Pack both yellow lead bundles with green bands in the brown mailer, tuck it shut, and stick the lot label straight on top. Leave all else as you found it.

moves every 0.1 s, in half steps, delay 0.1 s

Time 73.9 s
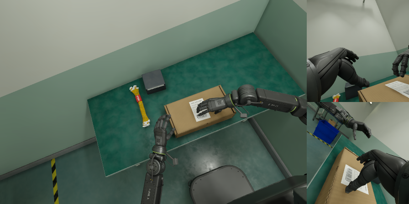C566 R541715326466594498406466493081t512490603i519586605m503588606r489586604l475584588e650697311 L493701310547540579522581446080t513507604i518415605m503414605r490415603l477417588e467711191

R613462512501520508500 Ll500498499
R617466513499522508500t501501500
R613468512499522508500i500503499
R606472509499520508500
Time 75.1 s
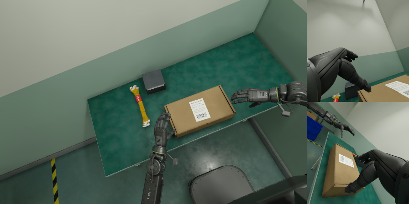C566 R575704331458591506410458514081t513490603i518588605m503590605r489590603l477588586e681682294 L493701310547540579522581446081t513510603i518412605m503410605r490410603l477414586e467711191

hold
hold
hold
hold
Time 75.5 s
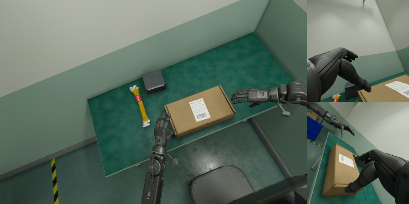C566 R575704331458591506410458514081t513490603i518588605m503590605r489590603l477588586e681682294 L493701310547540579522581446081t513510603i518412605m503410605r490410603l477414586e467711191

hold
hold
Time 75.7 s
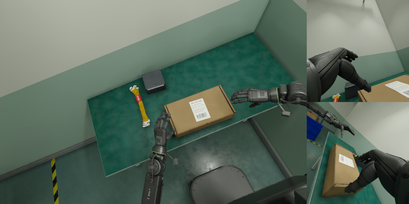C566 R575704331458591506410458514081t513490603i518588605m503590605r489590603l477588586e681682294 L493701310547540579522581446081t513510603i518412605m503410605r490410603l477414586e467711191

hold
hold
hold
hold
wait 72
done
